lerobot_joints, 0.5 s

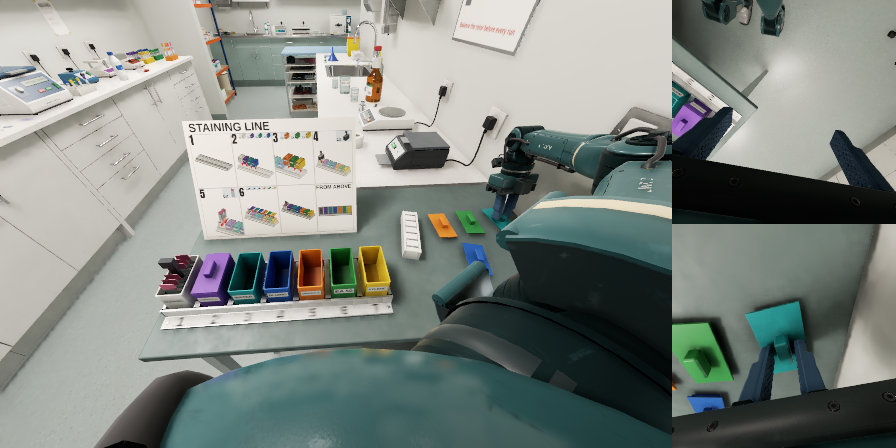R joints 98 88 -120 48 -80 90 -18, 224 -723 26, -27 11 -96, -39 -92 0, 24. L joints -16 122 45 128 129 -89 55, 299 249 277, 0 0 -100, 0 100 0, 110. Torso joints 446. Base. Head -34 45. Camera 97 -46 467, 59 -40 -70, -57 -82 0
{"right_j1.pos": 97.5, "right_j2.pos": 88.0, "right_j3.pos": -120.2, "right_j4.pos": 48.1, "right_j5.pos": -79.9, "right_j6.pos": 89.7, "right_j7.pos": -18.1, "right_grip.pos": 22, "left_j1.pos": -16.4, "left_j2.pos": 121.7, "left_j3.pos": 45.1, "left_j4.pos": 127.8, "left_j5.pos": 129.1, "left_j6.pos": -89.4, "left_j7.pos": 54.7, "left_grip.pos": 100, "t1.pos": 446.3, "forward.pos": 0.0, "left.pos": 0.0, "turn_left.pos": 0.0, "pan.pos": -34.4, "tilt.pos": 44.6}

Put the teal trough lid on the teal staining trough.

{"right_j1.pos": 98.8, "right_j2.pos": 88.8, "right_j3.pos": -118.9, "right_j4.pos": 49.5, "right_j5.pos": -81.7, "right_j6.pos": 91.3, "right_j7.pos": -18.3, "right_grip.pos": 8, "left_j1.pos": -16.4, "left_j2.pos": 121.6, "left_j3.pos": 45.1, "left_j4.pos": 127.8, "left_j5.pos": 129.0, "left_j6.pos": -89.4, "left_j7.pos": 54.7, "left_grip.pos": 100, "t1.pos": 446.4, "forward.pos": 0.0, "left.pos": 0.0, "turn_left.pos": 0.0, "pan.pos": -34.4, "tilt.pos": 44.6}
